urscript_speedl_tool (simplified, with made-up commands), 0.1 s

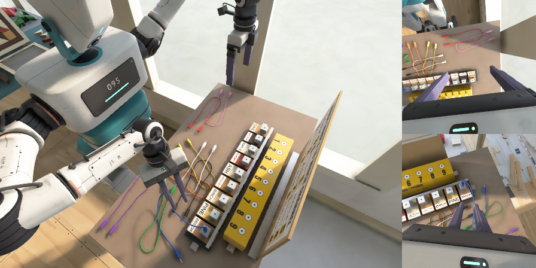R -97 641 222, 20 91 -36, -87 0 -49, 30. L 119 495 654, 0 100 0, 54 0 84, 128. Base. Camera 788, -3 80 60, 100 4 0

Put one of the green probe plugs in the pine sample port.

right: speedl(in_tool([-0.112, 0.030, 0.051, -0.26, -0.80, 0.85]), a=5)
right: rq_move(196)
left: speedl(in_tool([0.000, 0.000, 0.000, 0.00, 0.00, 0.00]), a=5)
left: rq_move(0)
set_base([0.000, 0.000, 0.00])
